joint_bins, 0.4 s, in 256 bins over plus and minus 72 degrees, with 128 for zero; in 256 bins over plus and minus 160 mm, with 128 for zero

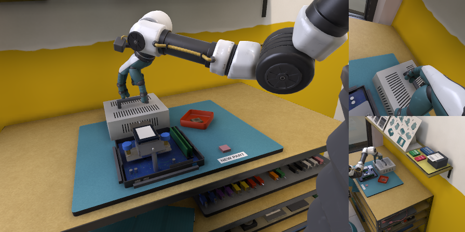R joints 22 27 82 13 -70 20, 544 -454 137, 1 0 -100, 92 -40 1, 71, tips 15 3 124, 24 90 126, 6 90 126, -10 40 66, -21 39 59. Torso joints 455. Base. Camera 233 118 356, 28 -86 -42, -96 -27 -7

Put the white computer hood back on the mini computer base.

156 122 83 98 132 163 189 128 128 128 128 128 128 128 128 128 128 128 128 128 128 128 128 128 128 128
